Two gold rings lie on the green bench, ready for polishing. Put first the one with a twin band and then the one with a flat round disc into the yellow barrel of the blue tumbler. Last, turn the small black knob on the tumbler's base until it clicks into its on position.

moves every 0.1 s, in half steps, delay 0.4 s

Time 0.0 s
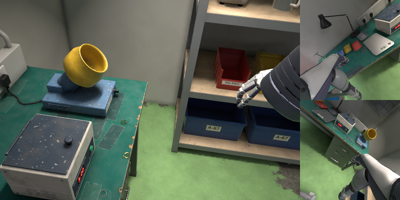C541 R593624389500600500401500514096t515488623i521606624m504606625r487607622l472604602e568559330 L504604237500600500599500486096t515512623i521394624m504394625r487393622l472396602e518564151

hold
B500497502
B500490508
B500480516
B500470524
B499461531
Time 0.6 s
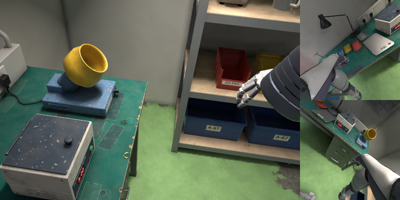C541 R593624389500600500401500514096t515488623i521606624m504606625r487607622l472604602e568559330 L504604237500600500599500486096t515512623i521394624m504394625r487393622l472396602e518564151

B498452538
B496445544
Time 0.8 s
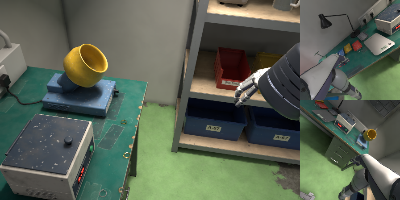C541 R591624390500600500401500512096t515488623i521606624m504606625r487607622l472604602e567559331 L504604237500600500599500488096t515512623i521394624m504394625r487393622l472396602e519564152

B494440548
B491436551
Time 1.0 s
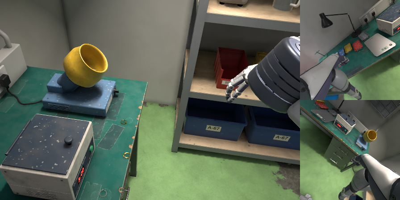C541 R584624396500600500400500508096t515488623i521606624m504606625r487607622l472604602e563559335 L504604240500600500600500492096t515512623i521394624m504394625r487393622l472396602e522564154

B488434553
B486433555
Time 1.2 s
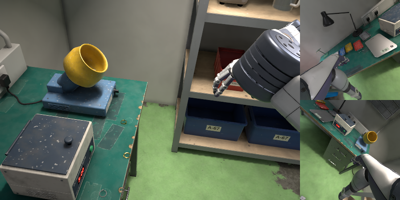C541 R575624404500600500400500502096t515488623i521606624m504606625r487607622l472604602e558559341 L504604243500600500600500498096t515512623i521394624m504394625r487393622l472396602e527564158

B484434554
B481438551
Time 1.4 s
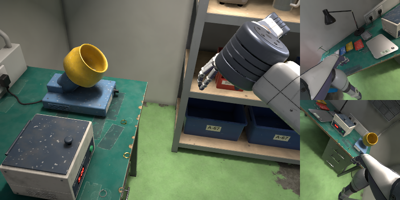C541 R564624413500600500400500495096t515488623i521606624m504606625r487607622l472604602e552559349 L505604247500600500600500505096t515512623i521394624m504394625r487393622l472396602e534564164

B479442548
B480449544
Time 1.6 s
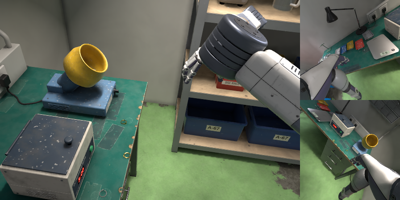C541 R552624422500600500401500487096t515488623i521606624m504606625r487607622l472604602e545559356 L507604252500600500599500513096t515512623i521394624m504394625r487393622l472396602e542564171

B481456539
B483464533
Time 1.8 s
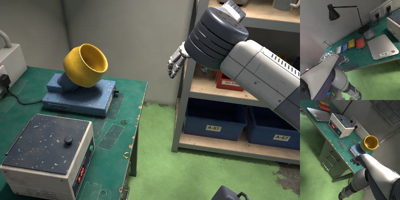C541 R541625429500600500402500479096t515488623i521606624m504606625r487607622l472604602e539559364 L509604256500600500598500522096t515512623i521394624m504394625r487393622l472396602e551564178

B486472526
B490480518
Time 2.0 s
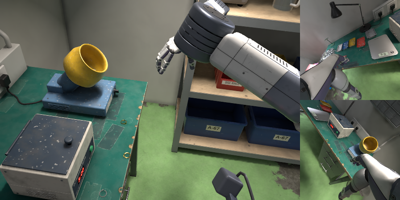C541 R532625435500600500404500472096t515488623i521606624m504606625r487607622l472604602e534559370 L513604261500600500596500528096t515512623i521394624m504394625r487393622l472396602e560564186

B494489510
hold
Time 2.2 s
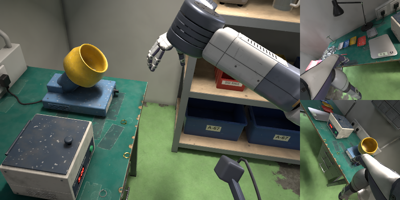C541 R525625439500600500406500466096t515488623i521606624m504606625r487607622l472604602e530559374 L516604263500600500594500534096t515512623i521394624m504394625r487393622l472396602e567564192

hold
hold
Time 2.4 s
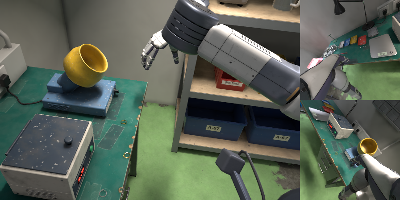C541 R520625441500600500407500463096t515488623i521606624m504606625r487607622l472604602e528559377 L518604265500600500593500537096t515512623i521394624m504394625r487393622l472396602e572564196

hold
hold
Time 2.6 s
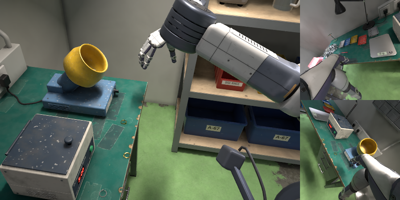C541 R519625442500600500408500462096t515488623i521606624m504606625r487607622l472604602e527559378 L518604266500600500592500538096t515512623i521394624m504394625r487393622l472396602e574564199

hold
hold
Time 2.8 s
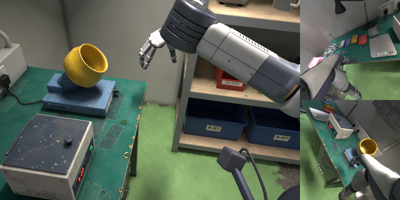C541 R519624441500600500408500462096t515488623i521606624m504606625r487607622l472604602e527559378 L518604265500600500592500538096t515512623i521394624m504394625r487393622l472396602e574564198

hold
Ri499500500m500495500r500499500
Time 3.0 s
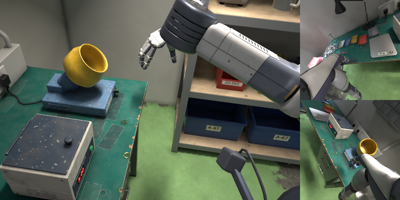C541 R519624441500600500408500462096t515488623i521606624m504606625r487607622l472604602e527559378 L518604266500600500592500538096t515512623i521394624m504394625r487393622l472396602e574564198

Ri497500500m500471496r500482501l500495503
Ri495500500m501446477r501452490l503467506
Ri495500500m502447460r502437461l507440489
Rm502468455r502455449l507442460
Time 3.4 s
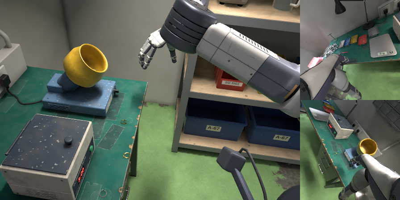C541 R519624441500600500408500462096t515488623i521606624m504606625r487607622l472604602e527559378 L518604266500600500592500538096t515512623i521394624m504394625r487393622l472396602e574564198

Rm501489470r501481460l502469454
Rr501498480l501494468
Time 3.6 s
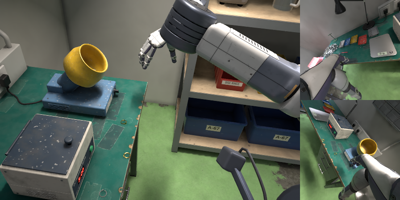C541 R519624442500600500408500462096t515488623i520606624m504597625r487602622l472604603e527559378 L518604266500600500592500538096t515512623i521394624m504394625r487393622l472396602e574564198

Rl501501491
Rr500500495l501500498
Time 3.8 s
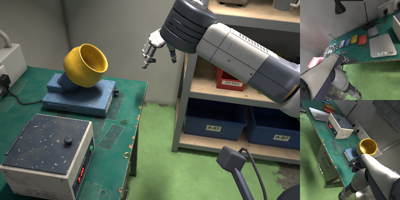C541 R519624442500600500408500462077t515488623i517605624m505555604r488559611l476570608e527559378 L518604266500600500592500538096t515512623i521394624m504394625r487393622l472396602e574564198

Rr500500498l500500498
Rr500500498l500500498
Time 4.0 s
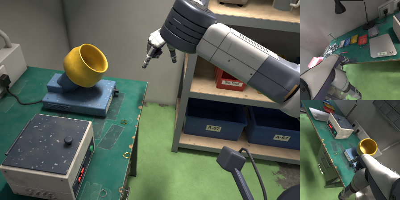C541 R519624442500600500408500462072t515488623i515605624m506544578r489540575l478537572e527559378 L518604266500600500592500538096t515512623i521394624m504394625r487393622l472396602e574564198

Rl500500498
R498504490t500511501i500484500
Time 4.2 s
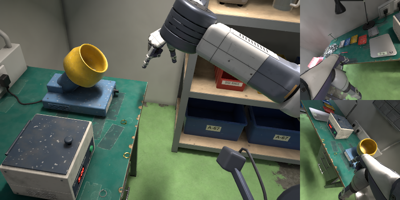C541 R519624442500600500408500462072t515488623i515605624m506544575r490540569l478539562e527559378 L518604266500600500592500538096t515512623i521394624m504394625r487393622l472396602e574564198

R492512471t500512501i500483498
R484520448500502500500t500513501i500485495
R480526427t500510497i501486483
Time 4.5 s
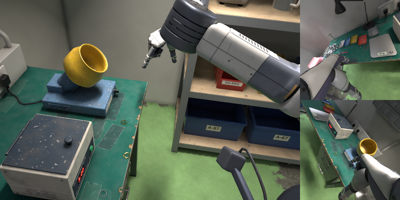C541 R519624442500600500408500462072t515488623i515605624m506544575r490540567l478539560e527559378 L518604266500600500592500538096t515512623i521394624m504394625r487393622l472396602e574564198

R477526413500502500500t500511491i501488486
R477526405500504500500t501513483i501490490
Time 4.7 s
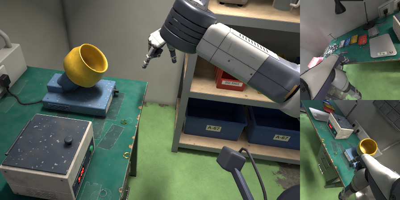C541 R519625441500600500408500462068t515490624i515602625m506544575r490540566l478539560e526559377 L518604266500600500592500538096t515512623i521394624m504394625r487393622l472396602e574564198

R479526402t501509485i501492497
R478524400500502500500t501510490
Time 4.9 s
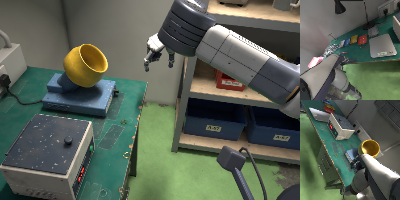C541 R517627436500600500407500462052t515499624i515588622m506544575r490540566l478539560e525559373 L518604266500600500592500538096t515512623i521394624m504394625r487393622l472396602e574564198

R477524403500502500500t499505499i500498499
R477524403500504498500t500509498i501491497m500500498r500500498l501501498
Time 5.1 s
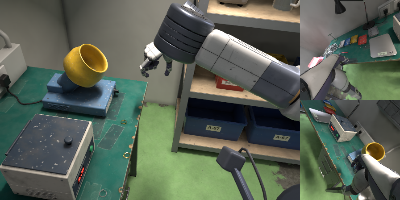C541 R515630427500600500407500463039t515507622i516578610m506544575r490540566l478539560e522559364 L518604266500600500592500538096t515512623i521394624m504394625r487393622l472396602e574564198

R477528403t500503499i500499500m501500500r500500501l501500500
R475530407498502500500t501503499r500500501
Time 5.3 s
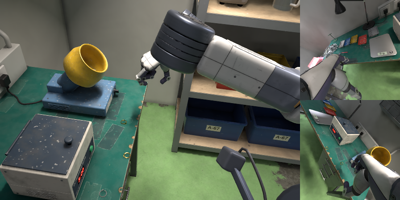C541 R513633416499600500406500465029t516515610i516574608m506544575r490540566l478539560e521558354 L518604266500600500592500538096t515512623i521394624m504394625r487393622l472396602e574564198

R474538409498502500500m500500501l500500501e512518413
R471546414500504500500t501504499i501495499m500500499r500500499l500500499
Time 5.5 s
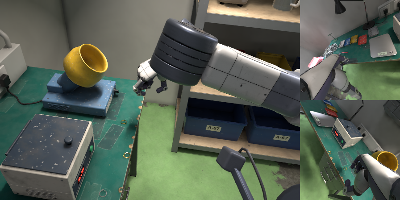C541 R510635406499600501406500465023t517519607i517571607m506544574r490540566l478539560e521558344 L518604266500600500592500538096t515512623i521394624m504394625r487393622l472396602e574564198

R468556427500504500500t501510497i502489496m500500497r500500497l500500497e514512444
R467566442t500501500i500501500m500500501r500501500l500500501e509496476
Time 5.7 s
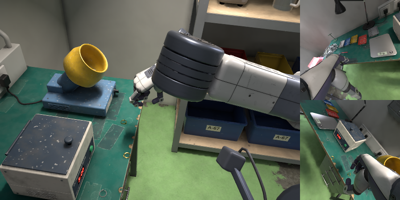C541 R508638395500600501406500467017t516523606i518566606m506544573r490540565l479539559e521558334 L518604266500600500592500538096t515512623i521394624m504394625r487393622l472396602e574564198

R469566462500502500500t500497501m500500501r500500501l500500501e501492506
R476554483e494500518
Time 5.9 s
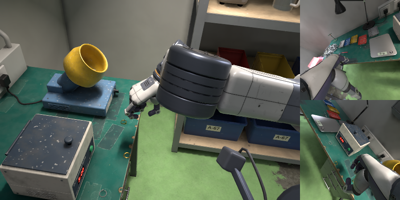C541 R505642386500600500405500467018t517523607i517569607m507544574r490540566l479539560e523560325 L518604266500600500592500538096t515512623i521394624m504394625r487393622l472396602e574564198

R485536495
hold
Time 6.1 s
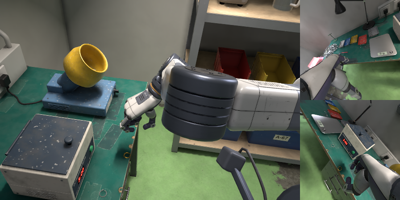C541 R502648377500600500405500469012t517527605i518564606m506544573r490540565l479539558e524562318 L518604265500600500592500538096t515512623i521394624m504394625r487393622l472396602e574564198

R500504500
hold
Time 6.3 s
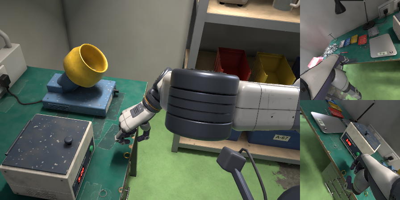C541 R498655373500600500405500470013t517527606i518567607m506543574r490540565l479539559e525561318 L518604266500600500592500538096t515512623i521394624m504394625r487393622l472396602e574564198

hold
R498502500500484500500
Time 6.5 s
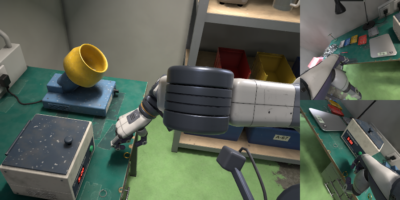C541 R496659372500600500405500470017t517524606i517569607m506544574r490540566l479539559e524562320 L518604266500600500592500538096t515512623i521394624m504394625r487393622l472396602e574564198

R496506501500470500500
R494510501498462500500
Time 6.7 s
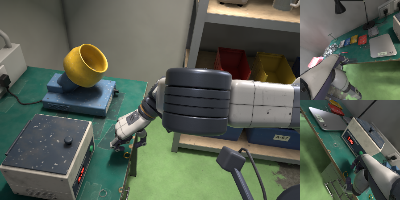C541 R496660372500600500405500470018t517524606i517569607m506544574r490540566l479539559e524562320 L518604266500600500592500538096t515512623i521394624m504394625r487393622l472396602e574564198

R494514499498462500500
R494514501500462500500
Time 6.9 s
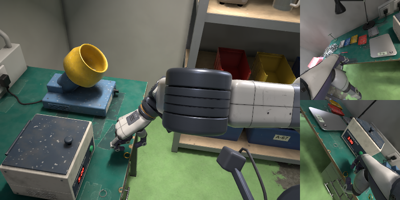C541 R496660372500600500405500469018t517524606i517569607m506544574r490540566l479539559e524562320 L518604266500600500592500538096t515512623i521394624m504394625r487393622l472396602e574564198

R496514499500462500500
R496516501500462500500
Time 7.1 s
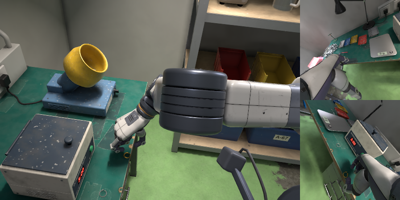C541 R496661372500600500410500457018t517524606i517569607m506544574r490540566l479539559e523564322 L518604266500600500592500538096t515512623i521394624m504394625r487393622l472396602e574564198

R496518501500462502500
R496520501500464500500
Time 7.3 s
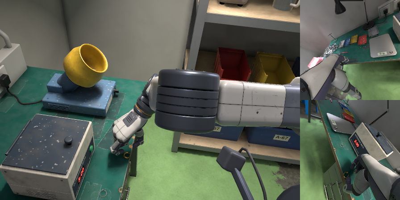C541 R495662372500600500417500444018t517524606i517569607m506544574r490540566l479539559e521566325 L518604266500600500592500538096t515512623i521394624m504394625r487393622l472396602e574564198

R498520498500466500500
R498520500500478500500
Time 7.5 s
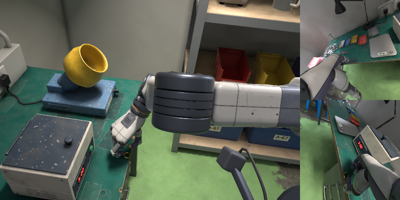C541 R495664372500600500426500433018t517524606i517569607m506544574r490540566l479539559e520569327 L518604266500600500592500538096t515512623i521394624m504394625r487393622l472396602e574564198

R500520500
R500516500
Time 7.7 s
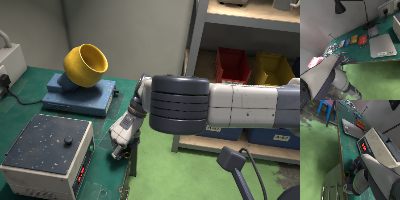C541 R494666372499600500436500423018t517524606i517569607m506544574r490540566l479539559e519572329 L518604266500600500592500538096t515512623i521394624m504394625r487393622l472396602e574564198

hold
R500502500i500500501
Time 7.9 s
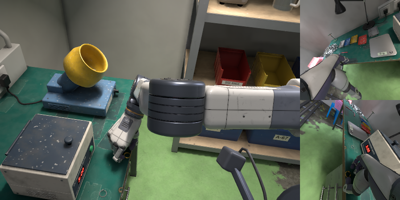C541 R494668372500600500445500416018t517524606i517569607m506544574r490540566l479539559e518574330 L518604266500600500592500538096t515512623i521394624m504394625r487393622l472396602e574564198

Rt500505500i500496501
hold
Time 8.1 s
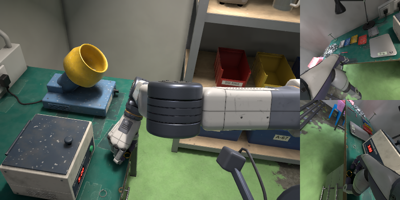C541 R494670372500600500446500416018t517524606i517569607m506544574r490540566l479539559e518576331 L518604266500600500592500538096t515512623i521394624m504394625r487393622l472396602e574564198

Ri500496501
Ri501495500
Rt500502500
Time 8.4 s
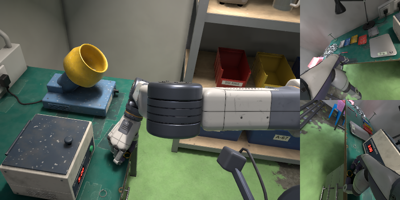C541 R494670372500600500446500416018t518524606i517569607m506544574r490540566l479539559e518577331 L518604266500600500592500538096t515512623i521394624m504394625r487393622l472396602e574564198

R500504502500500500500i501495500
R500502500t500503500i500496501
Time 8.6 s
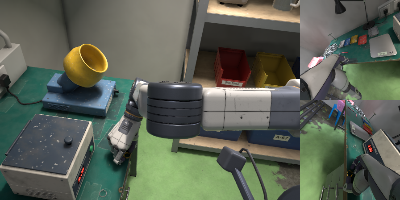C541 R494670372500600500446500416013t518527606i517567607m506544574r490540566l479539559e518577331 L518604266500600500592500538096t515512623i521394624m504394625r487393622l472396602e574564198

Rt500499500i499500500
Rt500502499i500498499m500500499r500500499l500500499
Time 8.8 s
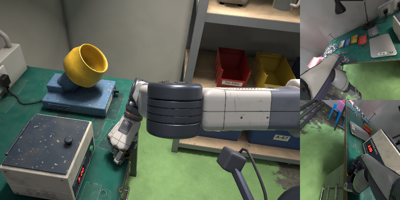C541 R494670372500600500446500416011t518529606i518565607m506544574r490540566l479539559e518577331 L518604266500600500592500538096t515512623i521394624m504394625r487393622l472396602e574564198

Rt500503498m500500497r500500497l501500497
Rt500504499i500496499
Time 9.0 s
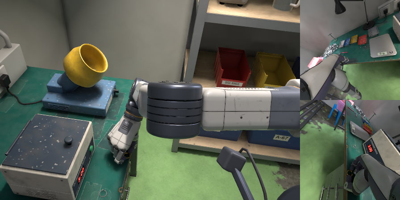C541 R494670372500600500446500416009t518530606i518563607m506544574r490540566l479539559e518577331 L518604266500600500592500538096t515512623i521394624m504394625r487393622l472396602e574564198

R500494500m500500497r500500497
R500486500i501496499m500500497r500500497l500500498
R498476500t500503498m500500497l500500498
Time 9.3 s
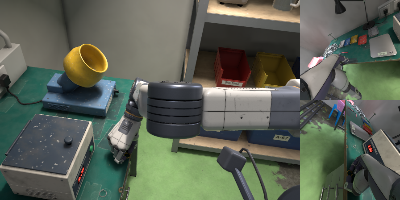C541 R494670372500600500446500416009t518529606i518562607m506544574r490540566l479539559e518577331 L518604266500600500592500538096t515512623i521394624m504394625r487393622l472396602e574564198

R500468500m500500497r500500497l500501498
R500458500
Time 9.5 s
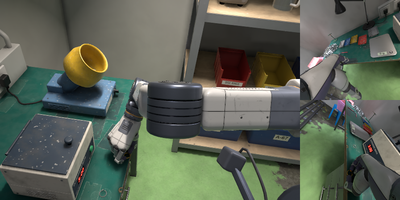C541 R494670372500600500446500416008t518530606i518562607m507544572r490540564l479539557e518577331 L518604266500600500592500538096t515512623i521394624m504394625r487393622l472396602e574564198

R500454500m500500497r500501498l500501498
R500470500
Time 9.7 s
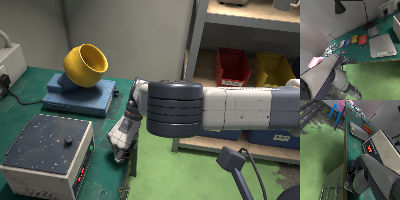C541 R494669372500600500446500416008t518530607i518562608m507544570r490540562l479539556e518576331 L518604266500600500592500538096t515512623i521394624m504394625r487393622l472396602e574564198

R500488500
Rm500501499r500501499l500501499
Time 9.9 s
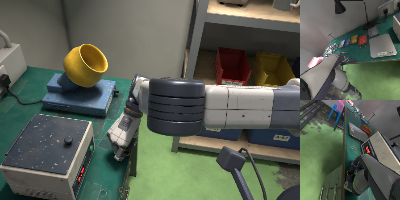C541 R494666372500600500446500416008t518531607i518562608m507544568r490540561l479539555e518574330 L518604266500600500592500538096t515512623i521394624m504394625r487393622l472396602e574564198

hold
R500500502
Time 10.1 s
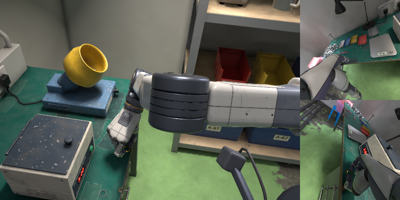C541 R494661372499600500446500416008t518531607i518562608m507544567r490540559l479540554e519570329 L518604266500600500592500538096t515512623i521394624m504394625r487393622l472396602e574564198

R502494510500506500500t500502499i500496498r499501499
R503484522500514500500
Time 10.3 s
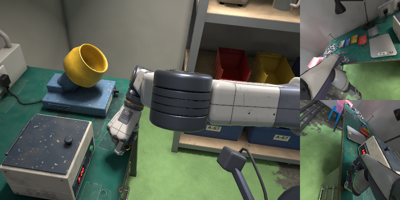C541 R494659372499600500446500416007t518531606i518562608m507544565r490541559l479540553e519569329 L518604266500600500592500538096t515512623i521394624m504394625r487393622l472396602e574564198

R503472534500524500500
R506466544500530500500
